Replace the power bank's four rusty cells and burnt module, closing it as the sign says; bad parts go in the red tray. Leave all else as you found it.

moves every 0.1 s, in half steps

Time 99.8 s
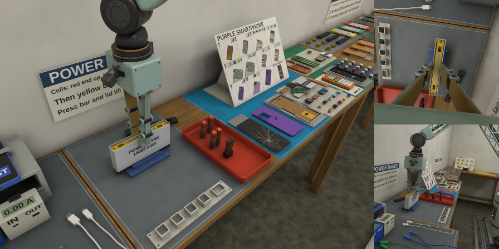C538 R472622399500600499434500575028e565471371

R500500500
hold
hold
R500496500
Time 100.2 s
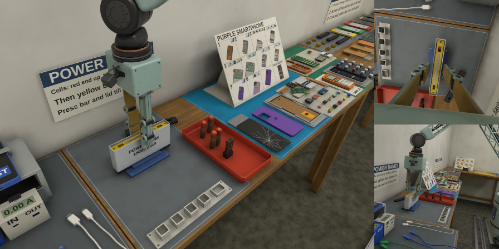C538 R472623399500600499434501575045e565471371

R500480500
R500460500
R501438504
R501432513500502500500
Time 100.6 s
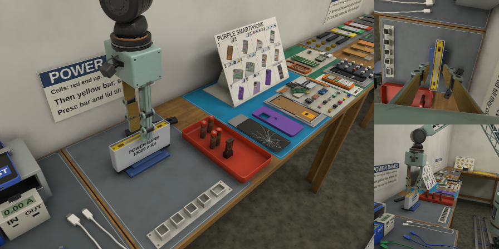C538 R472614399500600500434500575045e568468371

R502448532500504500500
R504474555500508500500
R505504576500516498500
R509526587500520498500
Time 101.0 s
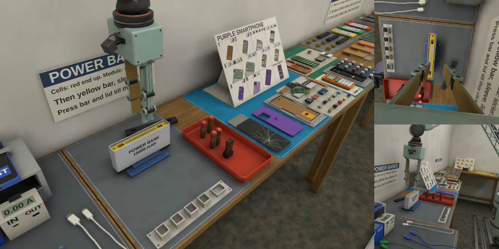C538 R473607410500600500439500579045e571467376

R508540591500520500500
R508546589500520500500
R506558580502518500500
R504566571502516500500
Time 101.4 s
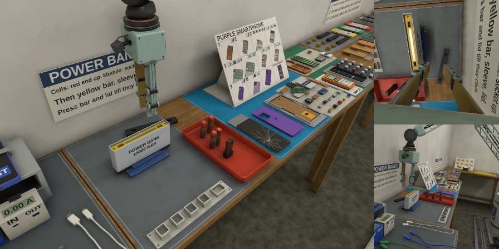C538 R474618429501600499452502588045e567475388

R505570551
R504574532503502503500
R501558513
R501536504504500501500
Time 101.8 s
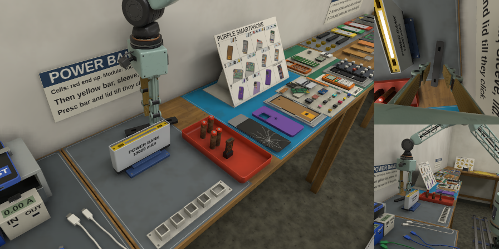C538 R475632437500600499455501589045e563483395

R500516500
hold
R500500498
hold
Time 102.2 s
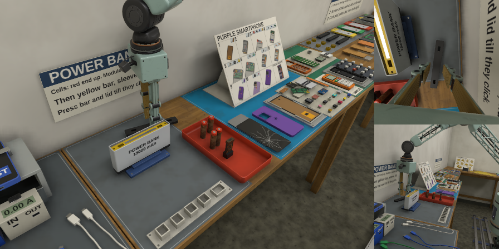C538 R475634437500600500455500589045e563484394

R500504500
R500512500
R500522500
R500524500
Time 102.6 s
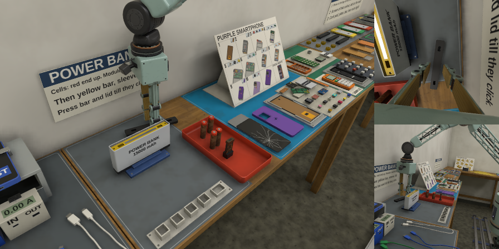C538 R475637437500600500455500589045e562485395

R500516500
R500506500
hold
R500500500500500500460
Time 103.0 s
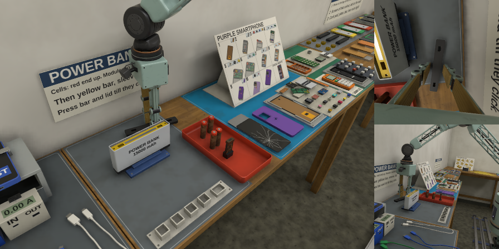C538 R475639437500600500455500589045e561486395

R500500500500500500460
R500500500500500500460
R500500500500500500461
hold
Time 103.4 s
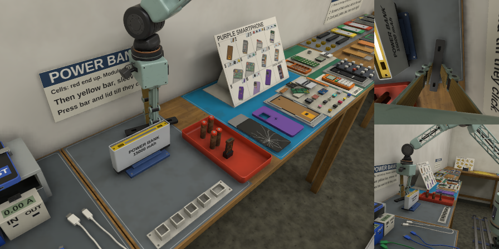C538 R475639437500600500455500589028e561486395

hold
hold
hold
hold
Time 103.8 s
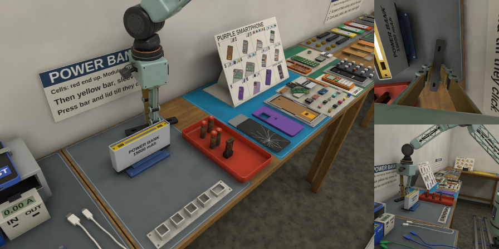C538 R475639437500600500455500589027e561486395

hold
R500476500
R499450498
R499422489
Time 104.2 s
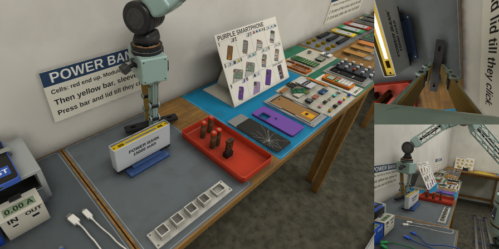C538 R475634437500600500455500589027e563483394

R498412475500498500500
R497416448500490500500
R494432420500484498500
R490454402499480498500
